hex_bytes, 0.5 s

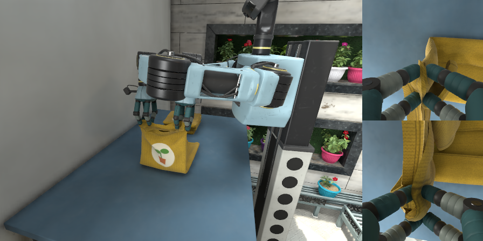R 14 269 634, -9 98 -19, 25 21 94, 0, tips 18 -11 129, 19 6 127, -19 7 129, -19 -7 128. L -126 271 676, -2 98 -21, 27 21 94, 2, tips 19 10 128, 19 -8 128, -19 -8 129, -19 8 128. Base. Camera 459, 1 36 93, 100 -2 0

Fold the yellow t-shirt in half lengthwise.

7FB9F78C58D180B805FFF80080080080080080080080080080080080080B9FE8CB8CA7E7815FFF800800800800800800800800800800800800800800800
